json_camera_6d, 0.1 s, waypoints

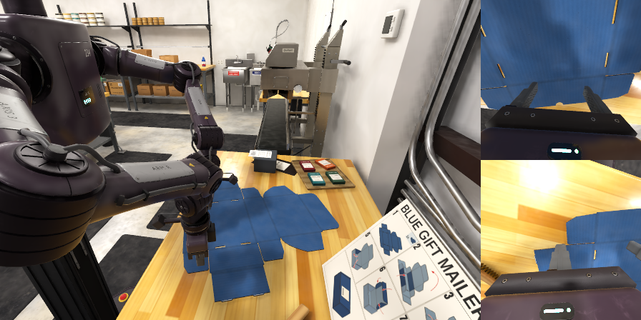R -107 270 626, 0 88 47, -17 -46 87, 0. L -120 192 815, -8 91 40, 0 40 -92, 92. Base. Camera 596, 0 -89 -46
{"right": {"position": [-0.107, 0.270, 0.626], "rotation": [-0.985, 0.082, -0.154, -0.174, -0.460, 0.871], "gripper": 0.000}, "left": {"position": [-0.120, 0.192, 0.815], "rotation": [0.997, 0.075, 0.031, -0.002, 0.403, -0.915], "gripper": 0.092}, "base": [0.000, 0.000, 0.000]}

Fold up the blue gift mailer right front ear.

{"right": {"position": [-0.107, 0.280, 0.629], "rotation": [-0.985, 0.082, -0.153, -0.173, -0.453, 0.874], "gripper": 0.001}, "left": {"position": [-0.107, 0.210, 0.806], "rotation": [0.852, -0.097, 0.514, 0.518, 0.287, -0.805], "gripper": 0.092}, "base": [0.000, 0.000, 0.000]}
